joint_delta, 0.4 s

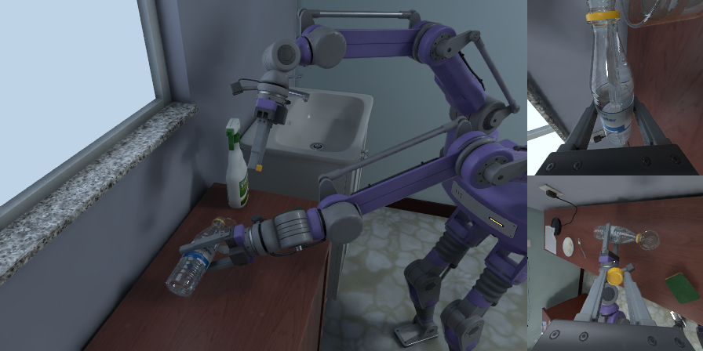R joints -2 39 77 26 58 -151, 717 -62 277, 42 39 -82, -45 -69 -56, 30. L joints -9 70 102 38 17 45, 891 -9 99, 88 -32 -34, -30 17 -94, 55. Torso joints 299. Camera 939 615 728, -28 -78 -56, -94 35 -2

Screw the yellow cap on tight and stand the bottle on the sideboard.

R500499501500500500470 L502490545506502632494
